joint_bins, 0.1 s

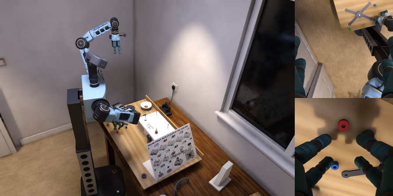R joints 61 -10 -116 90 59 -72 -15, 212 112 151, -1 1 -100, -60 80 1, 32, tips 19 -24 131, 19 24 131, -19 24 131, -19 -24 131. L joints 24 147 2 90 -32 115 -88, 270 392 773, 0 0 -100, 0 -100 0, 112, tips 19 66 131, 19 -66 131, -19 -66 131, -19 66 131. Torso joints 891. Base. Camera 44 -1402 1607, 22 77 -60, 97 -26 3

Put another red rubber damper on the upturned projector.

125 126 124 122 124 130 128 73 128 128 128 128 128 128 128 128 128 128 128 128 128 128 128 128 128 128 128 255 128 128 128 128 128 128 128 128 128 128 128 128 128 128 128 128
